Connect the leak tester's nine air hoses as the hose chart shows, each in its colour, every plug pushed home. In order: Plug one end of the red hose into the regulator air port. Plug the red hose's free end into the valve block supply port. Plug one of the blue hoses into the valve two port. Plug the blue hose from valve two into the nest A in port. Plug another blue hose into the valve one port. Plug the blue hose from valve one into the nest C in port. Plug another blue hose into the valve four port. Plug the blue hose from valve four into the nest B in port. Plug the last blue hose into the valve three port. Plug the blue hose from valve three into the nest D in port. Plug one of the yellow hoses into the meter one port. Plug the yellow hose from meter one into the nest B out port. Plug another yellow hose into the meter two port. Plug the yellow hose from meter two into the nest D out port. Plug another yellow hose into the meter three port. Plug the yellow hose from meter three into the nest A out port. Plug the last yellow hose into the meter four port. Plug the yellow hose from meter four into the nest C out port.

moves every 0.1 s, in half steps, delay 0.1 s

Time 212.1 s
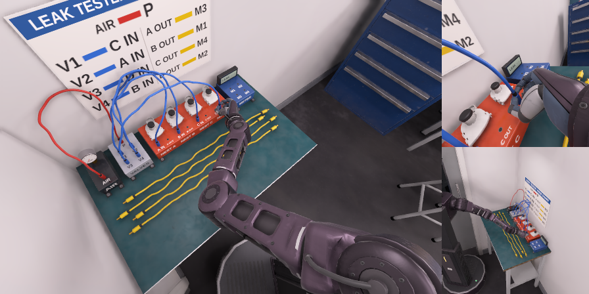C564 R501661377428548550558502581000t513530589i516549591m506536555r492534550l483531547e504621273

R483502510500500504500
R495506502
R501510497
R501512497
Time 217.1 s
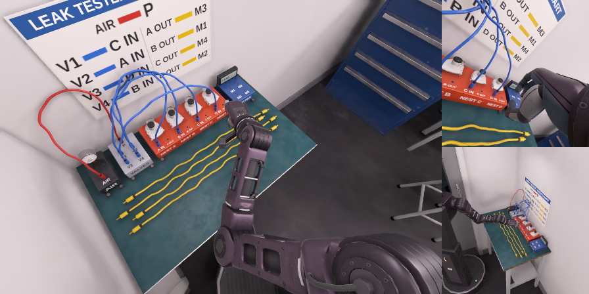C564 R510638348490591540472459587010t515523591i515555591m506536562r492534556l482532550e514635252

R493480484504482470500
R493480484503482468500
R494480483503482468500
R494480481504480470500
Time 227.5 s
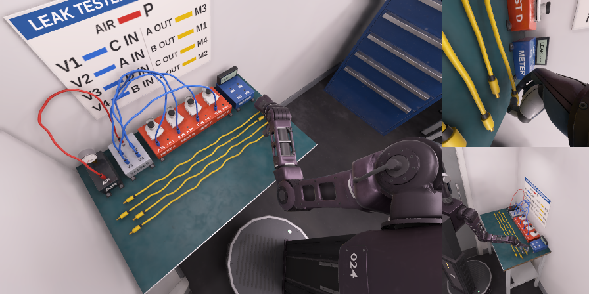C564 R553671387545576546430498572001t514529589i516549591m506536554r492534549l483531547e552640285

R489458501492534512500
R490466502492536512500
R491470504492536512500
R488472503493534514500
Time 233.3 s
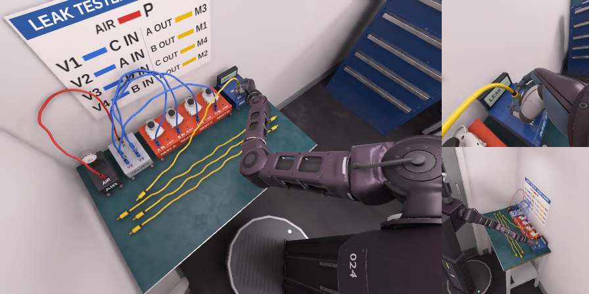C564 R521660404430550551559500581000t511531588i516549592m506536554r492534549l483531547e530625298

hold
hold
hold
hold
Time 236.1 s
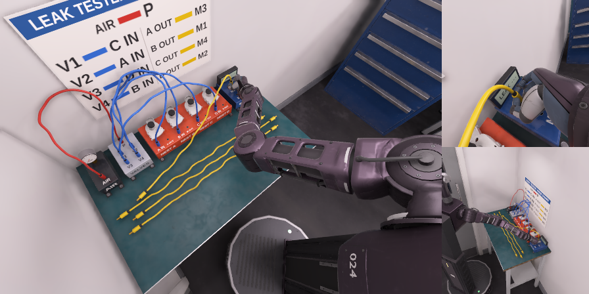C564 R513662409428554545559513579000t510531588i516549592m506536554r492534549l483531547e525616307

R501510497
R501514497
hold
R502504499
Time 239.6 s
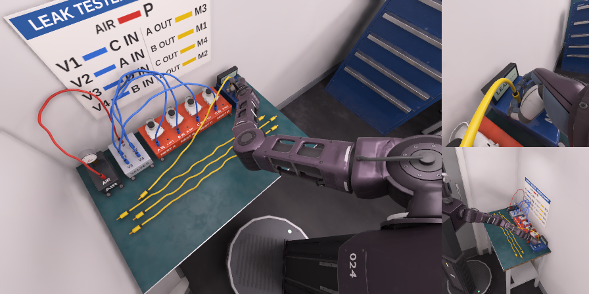C564 R514665409436562545560504580006t513526588i516553592m506536554r492533549l483531546e525615307

R505482496505500498500i499501500m500500505r500499503
Rt502499502m500500505r499501504
Rm499500505r499501503
R502498499r500501503l500501501
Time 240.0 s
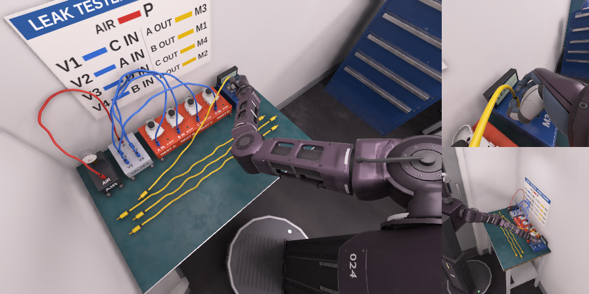C564 R514662408437562547560500580008t514525590i515554592m506536560r492534553l483532548e524616304

Rr500500502
hold
Rr500500501l500500501
Rl500500501
hold
Rt500505500i501495500
hold
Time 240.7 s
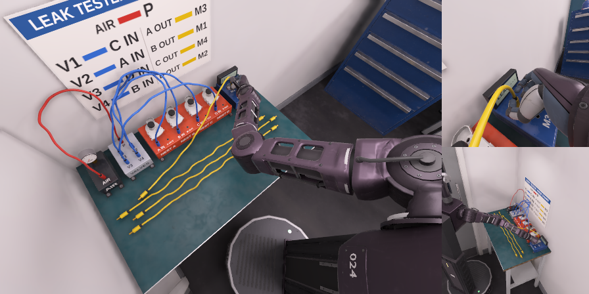C564 R514662408437562547560500580007t515526591i515554592m505536562r492534555l482532550e524616305

Rt500504500i500495500
Ri500495500
Rt500496500i500495500
Ri501495500
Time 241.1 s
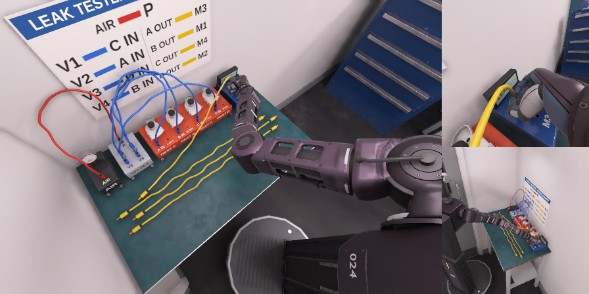C564 R514662408437562547560500580001t515528591i515548592m505536562r492534555l482532550e524616304

Rt500499499i500498499
Rt500504499i500497498m500501499r500500499l500501499
Rt500505498i500497497m500500498r500500497l500500498
Ri501497498m500500497
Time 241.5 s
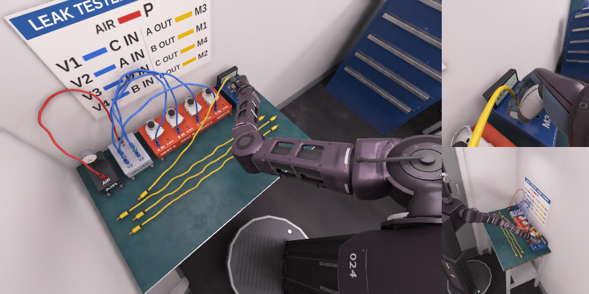C564 R515662408437562547560500580001t514528590i516546592m505536561r492534555l482533550e524616305

R499500498t501504499l501500498
R500504500m500500497r500500498l501500498
R500508500r500500498
R500512500t500503499m500500498l500500498
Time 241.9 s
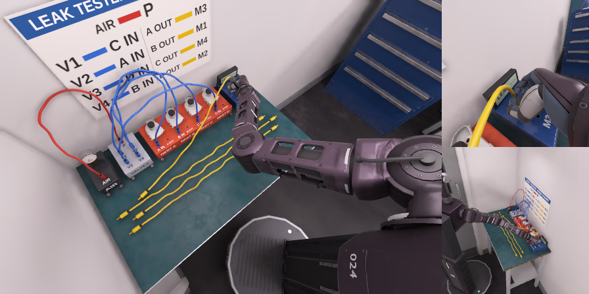C564 R514662409437562548560500580000t515529590i516546591m505536558r492534552l483533547e524616305

R500514500m500501498r500501498
R499516498
R497518499
R497518497
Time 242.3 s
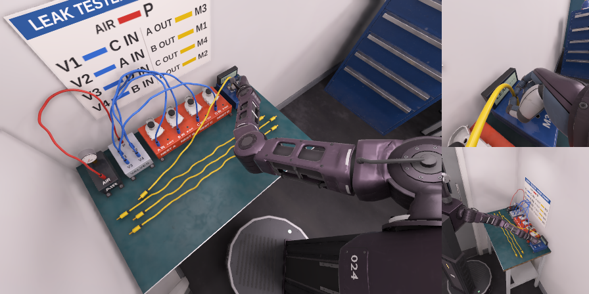C564 R515663409438561548561499579001t516528589i516546591m505537556r492535550l482533546e525617306

hold
hold
hold
hold
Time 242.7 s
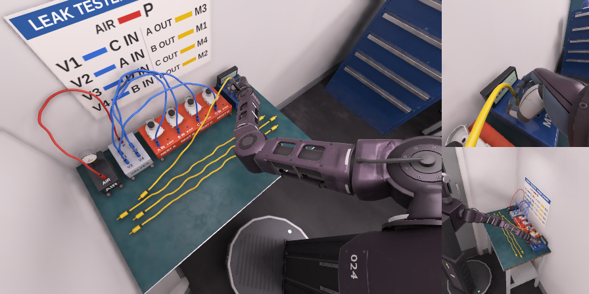C564 R515664409438562548561500580001t516528589i516546591m505537556r492535550l482533546e526617306

Re512514497
Re524528491
R498510496e535536490
Re540538491
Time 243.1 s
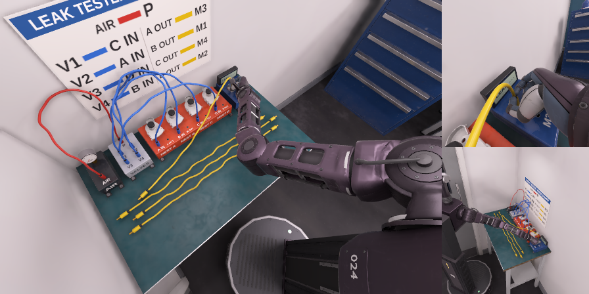C564 R515664409438562548561499579001t516528589i516546591m505537556r492535550l482533546e528619305

Re543538493
Re547536496
Re553534500
Re557532505
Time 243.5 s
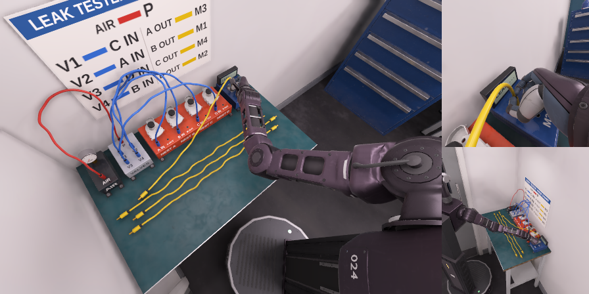C564 R515664409438562548561499580001t516528589i516546591m505537556r492535550l482533546e536627303

Re561530509
Re566526514
Re569518521
Re570512527
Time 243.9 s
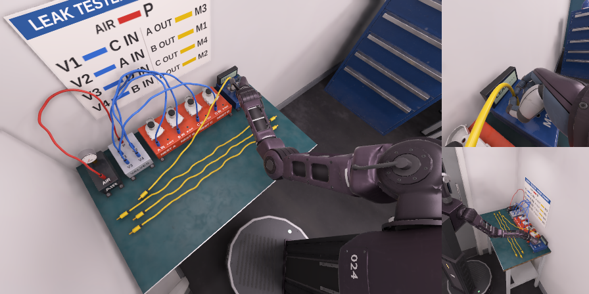C564 R515664409437561548561499580001t516528589i516546591m505537556r492535550l482533546e548633305

R499510498e570504534
Re568498539
Rl500501500e568488544
R498508496t499502500i500498500m500500501e549488535
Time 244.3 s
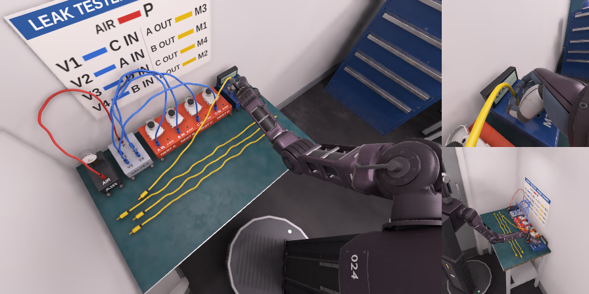C564 R514664409437561548561499580001t516528589i516546591m505537556r492535550l482533546e562634311

R500504496t499499500i499503500m500499503r499500502l500500502e525492517
R511496486t499496501i499508501m500499506r500499504l500499503e525504497
R530486473t499495502i499509501r500499503e543514483
R549470458t499495501i499508501m500500502r500500502e566518472
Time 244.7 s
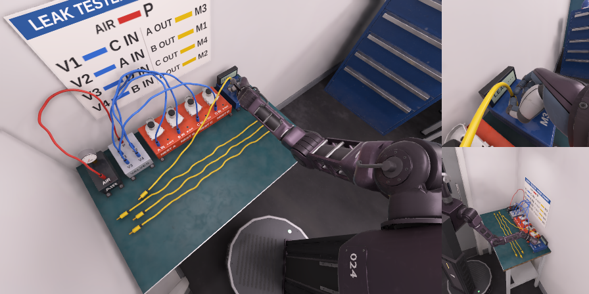C564 R517663407437562547560500580006t515526590i515552592m505536561r492534553l482532548e573634314

R562456443t499498500i499503500m500500502r500500502l500500502e583518464
R563444436502496499500e590510466
R559436436501490497500
R550428440499484494500r500500501
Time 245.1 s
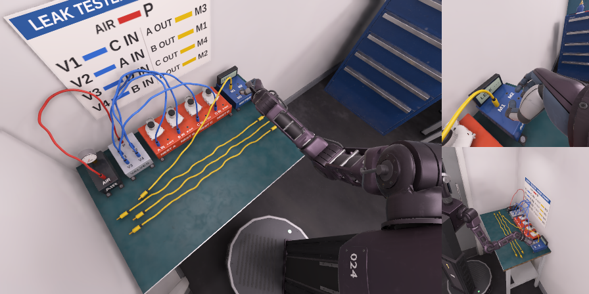C564 R529654396437562547559499581010t514524590i514556592m505536562r492534555l482532550e586636308

R543424441498478492500
R537420441501474493500e592460504
R535416442500472491500e594446514
R531414444500470491500e591434522
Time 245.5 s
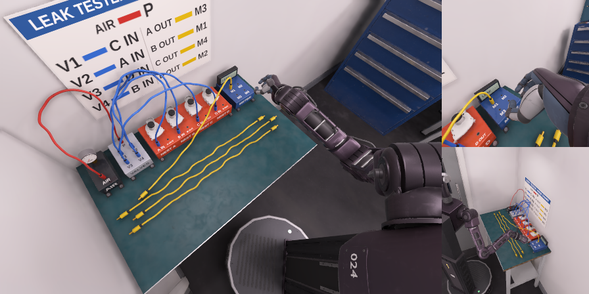C564 R539636382434566535543496590010t514524590i514556592m505536563r492534555l482532550e610628307

R530416445500470491500e583432519
R524428452500474491500e565440512
R517442461499480494500e547452507
R510462473500486496500
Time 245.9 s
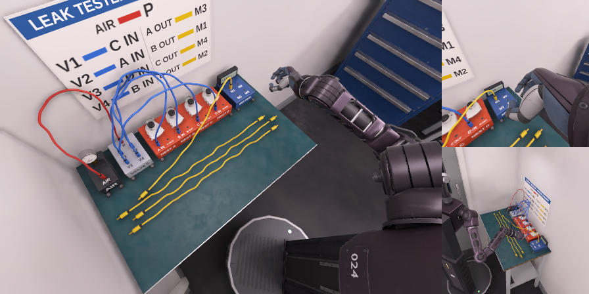C564 R545621371432570523526494596010t514524590i514556592m505536563r492534555l482532550e625616309

hold
hold
hold
hold
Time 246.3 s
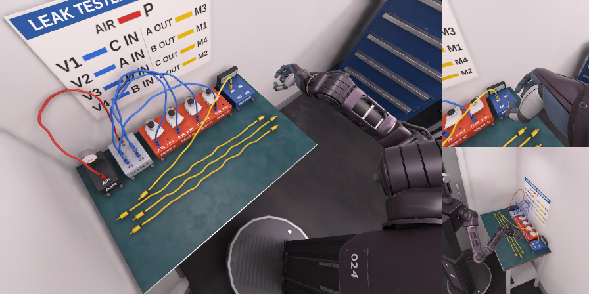C564 R545619370432571521523494597010t514524590i514556592m505536563r492534555l482532550e626614309

hold
hold
R495500498
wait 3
R497500499
R494506496498498501500
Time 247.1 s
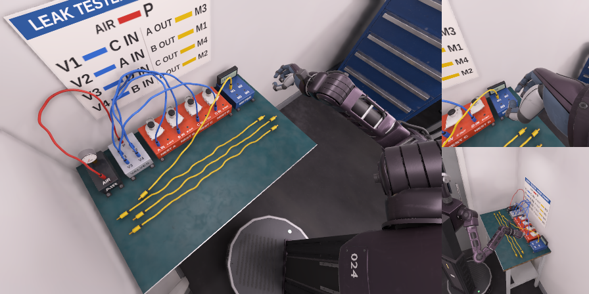C564 R545619370432571521523494597010t514524590i514556592m505536563r492534555l482532550e626615309

R482516495496496500500
R469530490491494500500e480518505
R450546483486490502500e467528504
R433558474482484504500e456536505
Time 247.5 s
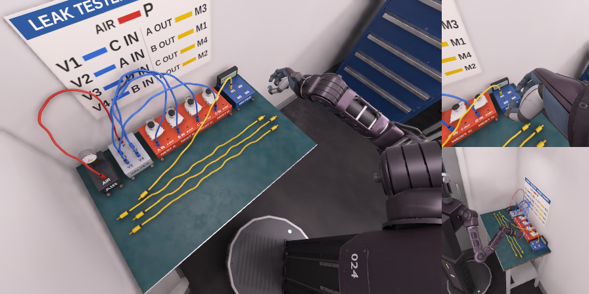C564 R540624368431571515520499598010t514524590i514556592m505536563r492534555l482532550e624616310

R415566462479480503500e446538507
R398572450478474501500e434540510
R381572438478470501500e424538511
R366570423478464501500e412538514
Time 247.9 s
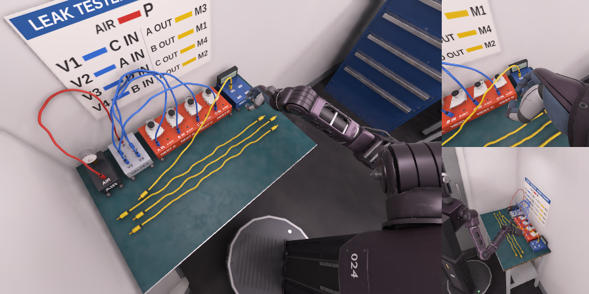C564 R518640357429570489501516599010t514524590i514556592m505536563r492534555l482532550e608627312

R356562407480458500500e403532514
R352552394485454500500e397526514
R355542384488452499500e392516514
R361530379495450498500e388506516
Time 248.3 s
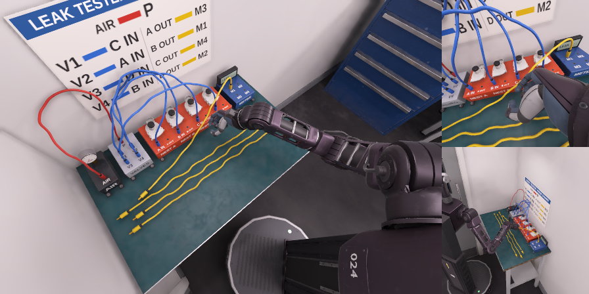C564 R491651338436568463474526593010t514524590i514556592m505536563r492534555l482532550e592632314

R370520379501450497500e388494516
R383514384506450495500e390486515
R398508393513452494500e394476513
R413504406518454496500e402468512
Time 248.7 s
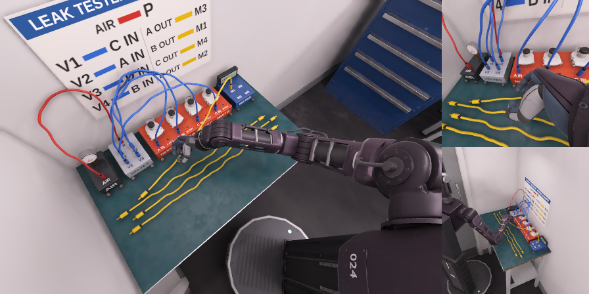C564 R465655313456570444444526578010t514524590i514556592m505536563r492534555l482532550e568631317

R428502425522460494500e411462512
R438500442524464495500e420460512
R449498460524468495500e428458511
R458498475524474495500e441458510
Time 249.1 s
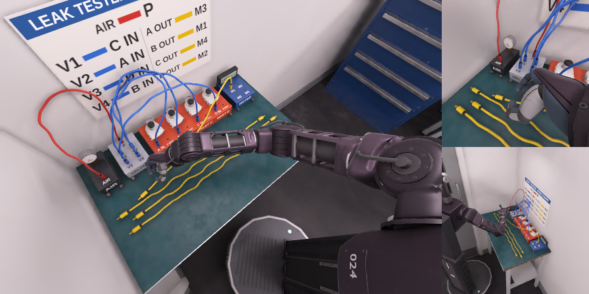C564 R451657299474581447424517563010t514524590i514556592m505536563r492534555l482532550e549624319

R468496488523480496500e453462508
R476496496521486497500e463468506
R482496499517488499500e471474504
R487496501513492499500e480480505
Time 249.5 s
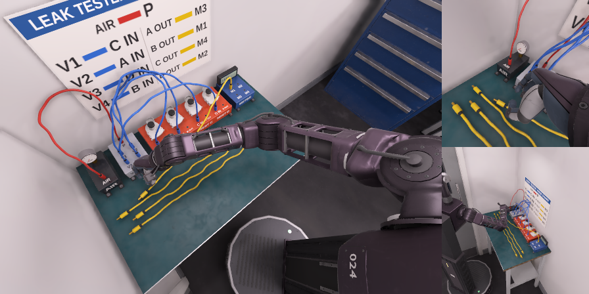C564 R444657297484589458416510553010t514524590i514556592m505536563r492534555l482532550e537615321

R494496501506496499500
hold
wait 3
R503498497
hold
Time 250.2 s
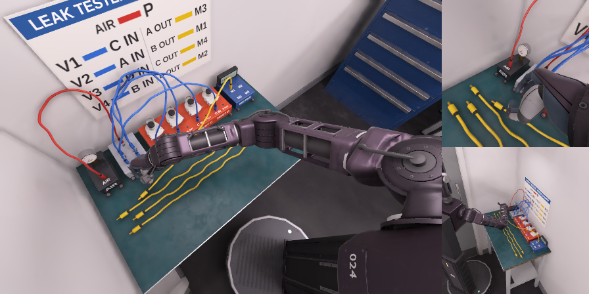C564 R443656298485591460415509552010t514524590i514556592m505536563r492534555l482532550e535614321

R504498498
hold
hold
R501502497
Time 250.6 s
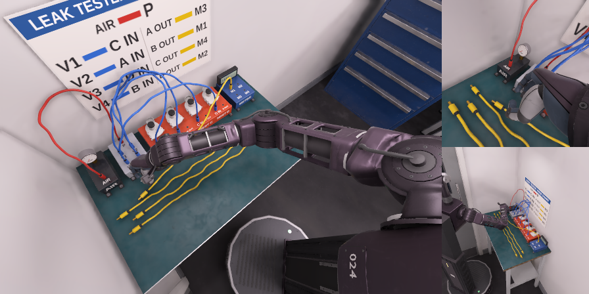C564 R443656298485591460415509552010t514524590i514556592m505536563r492534555l482532550e536614321

R501516497
R501534497
R501550497
R502556499
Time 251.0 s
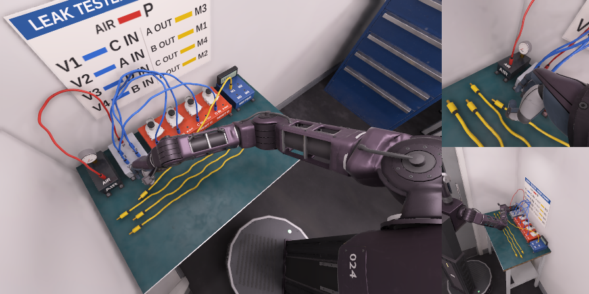C564 R443661298485590460415509552010t514524590i514556592m505536563r492534555l482532550e536616319

R502548499
R502536499
R501520497
hold
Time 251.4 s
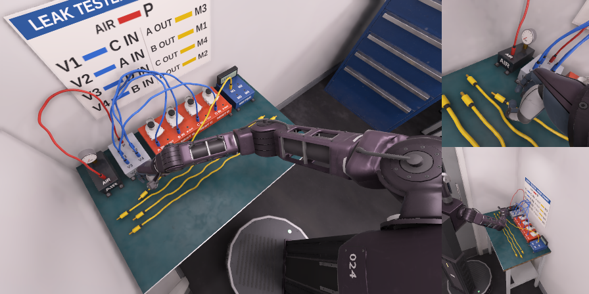C564 R443671298485591460415509552010t514524590i514556592m505536563r492534555l482532550e536618316

hold
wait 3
R500500500
hold
R502498499
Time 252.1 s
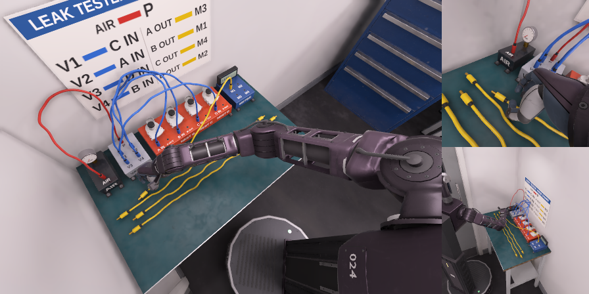C564 R443671298485591460415509552010t514524590i514556592m505536563r492534555l482532550e535618316

hold
hold
R493510490
R486522480502498499500
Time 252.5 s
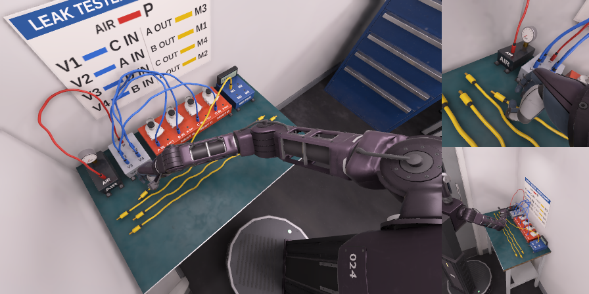C564 R443671298485591460415509552010t514524590i514556592m505536563r492534555l482532550e535619315

R482530475502496499500
R482532475
R490532483501498502500
R496530491
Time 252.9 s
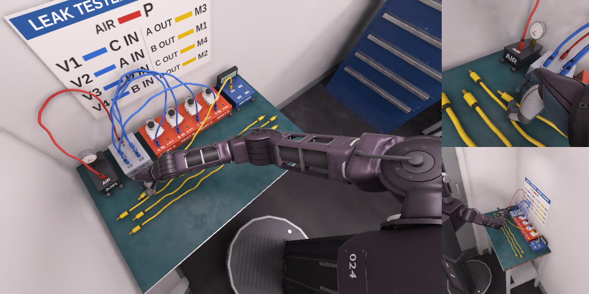C564 R440677294486591460414509551010t514524590i514556592m505536563r492534555l482532550e531619310

R501518497
R501506497500500500500
hold
hold
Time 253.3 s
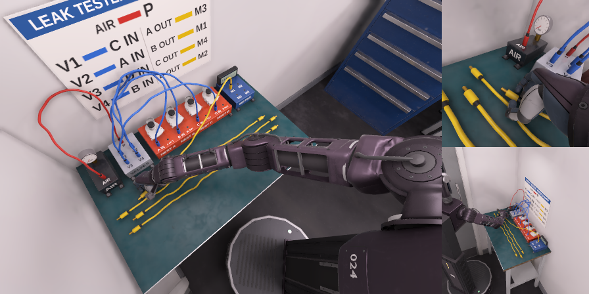C564 R439681293486591460414509550010t515524590i514556592m505536563r492534555l482532550e530620307

Rt500504501i501495500
hold
Ri501495500
Rt500498500i500495500
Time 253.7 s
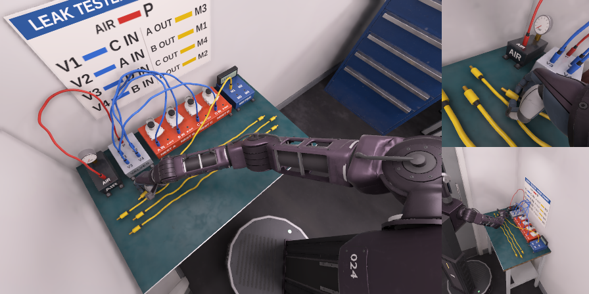C564 R439681293486591460414509550006t515526591i515551592m505536563r492534555l482532550e530620307

Rt500498500i500495500
Ri500495500
Rt500503499i501496498m500501500
Rt501513495i502489493m500500498r500500498l500501498
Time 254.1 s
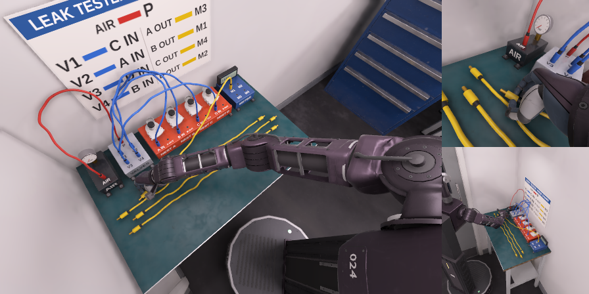C564 R439681293486591460414509550005t515524590i515547592m505536563r492534555l482532550e530620307

Rt502521489i504482486m500500497l501500498
Rt503523487i504480484r500500497
Rm500500497l501501498
R500500500t504523487m500500497r500500498l501500498
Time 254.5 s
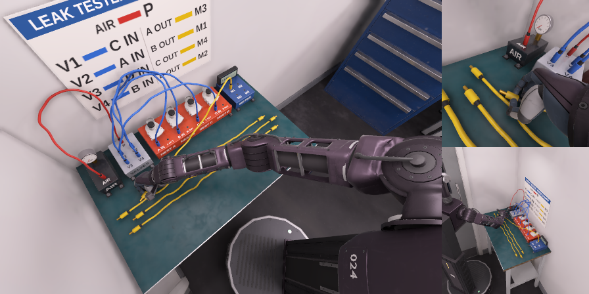C564 R439681293486591460414509550002t514527590i516546591m505536560r492534553l482533548e530620307

Ri505480484r500500498
Rm500500497r500500498l500500498
hold
Rt504523486i505479483m500500498r500500498l501498501
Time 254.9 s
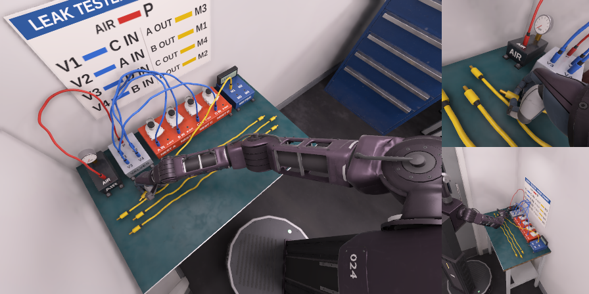C564 R439681293486591460414509550002t514527590i516546592m505536556r492534550l482533545e530620307

hold
hold
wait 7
R503474501
R503444503504496500500
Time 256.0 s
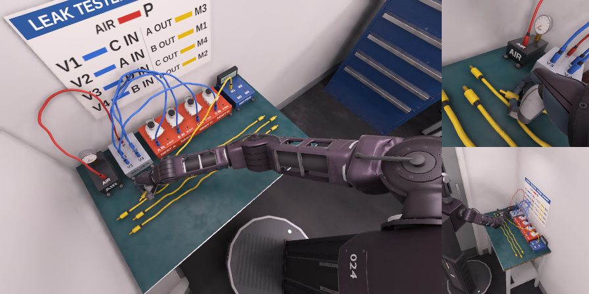C564 R439681293486591460414509550002t514527590i516546592m505536555r492534549l483531547e530620307

R510424513513488499500e511474548
R519420522523478496500e511464557
R523424527527474496500e512462554
R523430527527472496500e511462548
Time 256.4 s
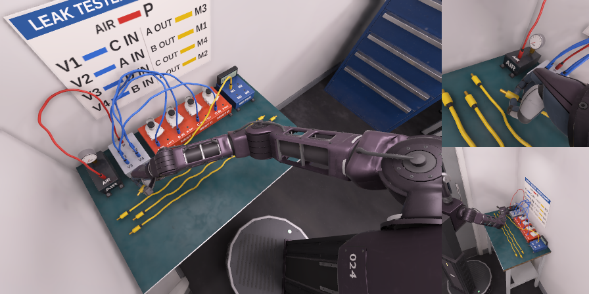C564 R441668296490594468410505544001t514528590i516546592m505536555r492534549l483531547e532616316

R523434527527472496500e509462544
R525438526527474496500e510462542
R525438526527474496500
R523440527527472496500
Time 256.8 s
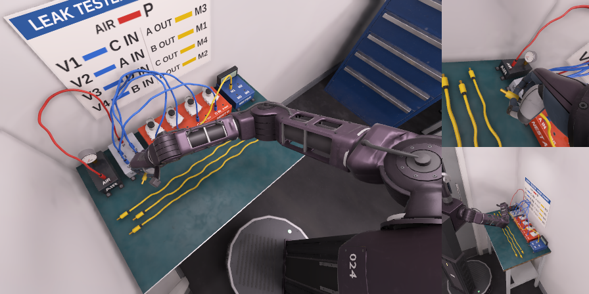C564 R446654303496599486403500526001t514528590i516546592m505536555r492534549l483531547e534608325

R523440527527472496500
R525442526527474496500
R526442528528474498500
R527442530529474500500
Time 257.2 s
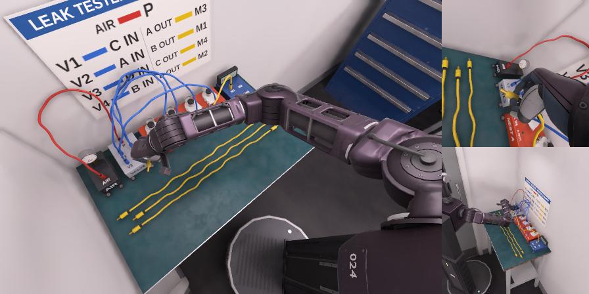C564 R452640310499600508400499504001t514528590i516546592m505536555r492534549l483531547e538598334

R528442531527472501500
R529442531527472501500
R529442531525474502500
R530444532526474504500
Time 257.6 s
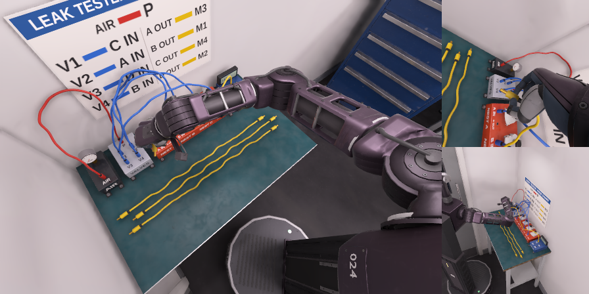C564 R457630317495597525401499486001t514528590i516546592m505536555r492534549l483531547e542592339

R531444534527472505500
R534444535525472506500
R535444539524472509500
R535448539522472510500
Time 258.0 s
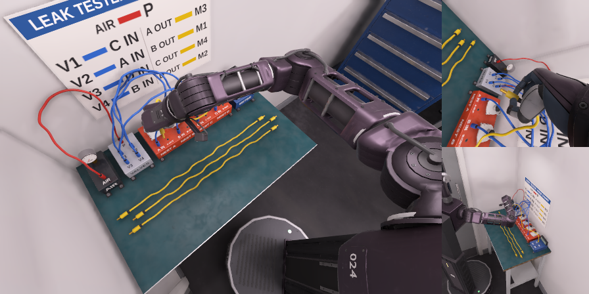C564 R463618325485590541406500466001t514528590i516546592m505536555r492534549l483531547e550585345

R536450541523472512500
R534454541523472512500
R534468541521472512500
R534486541519472513500
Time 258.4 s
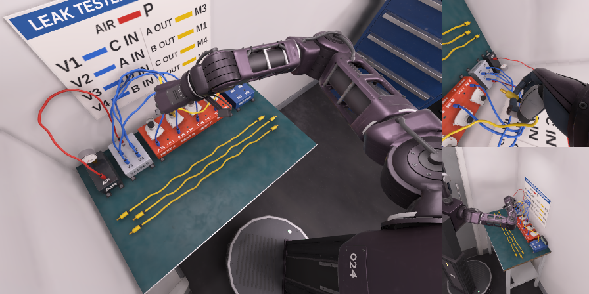C564 R470607334468580551415500447001t514528590i516546592m505536555r492534549l483531547e564577350

R533518542520472515500
R528550538517474514500
R521580532514478511500
R515600524511482510500
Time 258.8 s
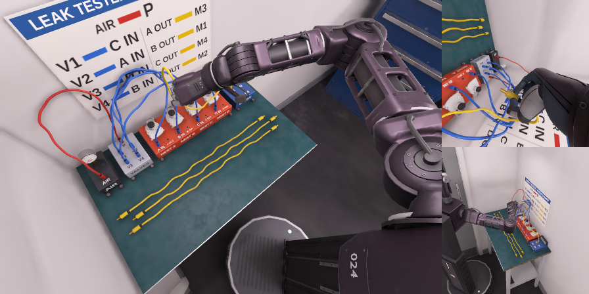C564 R476609343450569553427500431001t514528590i516546592m505536555r492534549l483531547e578572351

R509608520509484509500
R506610519507486510500
R500608520507486510500
R494608520507488510500
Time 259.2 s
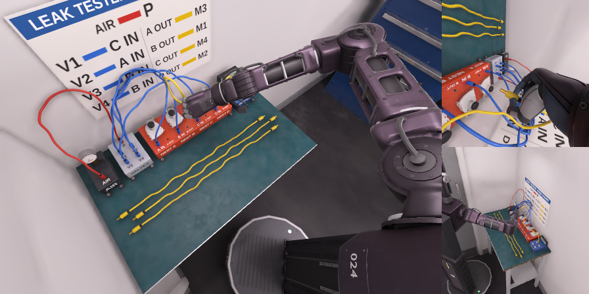C564 R478631349439561551436500423001t514528590i516546592m505536555r492534549l483531547e579576351

R482600528509492509500
R471592533509496509500
R464570527507498510500
R467552519506500508500
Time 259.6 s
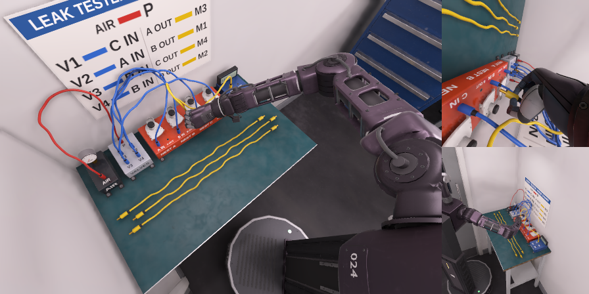C564 R474652355431554549442500419001t514528590i516546592m505536555r492534549l483531547e574593347

R481526511
R493508503
hold
hold
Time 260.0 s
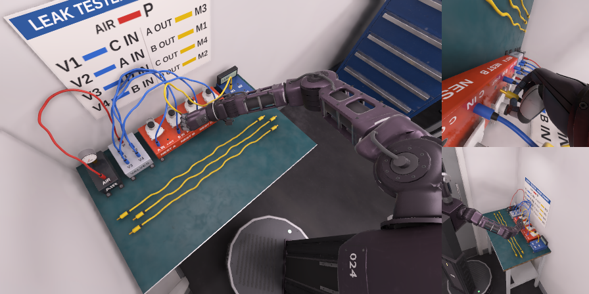C564 R470660358429550550442500419001t514528590i516546592m505536555r492534549l483531547e568600343

hold
hold
hold
hold
